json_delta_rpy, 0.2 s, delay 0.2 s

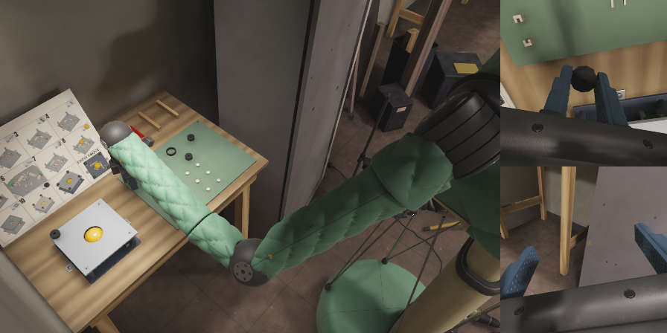R 243 -120 693, 80 58 -14, 59 -73 34, 110. L 769 605 943, -1 -1 -100, -95 32 0, 26. Base. Camera -18 894 1983, 44 -45 -78, -69 -72 3

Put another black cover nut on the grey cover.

{"left": {"position": {"x": 3.6, "y": 33.0, "z": 6.0}, "rotation": {"roll": -0.1, "pitch": -0.2, "yaw": 5.9}, "grip": 0.00}}
